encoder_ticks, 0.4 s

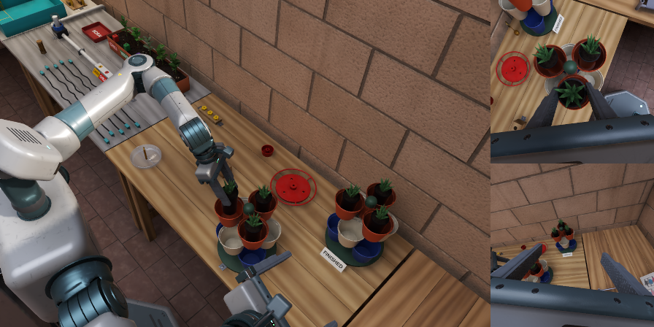R joints 14 86 54 125 104 -96 -133, 409 -473 659, 80 18 -57, 2 -96 -29, 128. L joints 92 28 -88 122 -103 75 44, 541 -2 309, 24 -29 -93, -78 -63 0, 58. Torso joints 768. Base. Camera 152 -647 1340, 37 53 -76, 84 -55 2
2206,3026,2662,3475,3230,951,540,128,3098,2370,1043,3431,882,2902,2553,58,768,0,0,2048

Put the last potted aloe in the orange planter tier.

2207,3025,2663,3475,3230,950,540,128,3044,2370,1002,3432,802,2872,2563,54,768,0,0,2048
